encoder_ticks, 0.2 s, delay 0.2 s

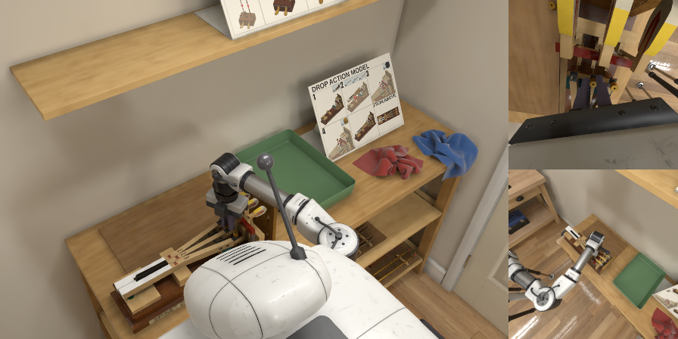R joints 82 98 -88 98 -82 91 80, 681 -283 994, 0 0 -100, -90 -44 0, 12. Torso joints 674. Base. Camera -117 219 2093, 59 -44 -68, -59 -81 1
2978,3163,1048,3157,1115,3085,2958,12,674,0,0,2048

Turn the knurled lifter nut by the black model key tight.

2979,3189,1024,3156,1143,3059,3470,8,674,0,0,2048
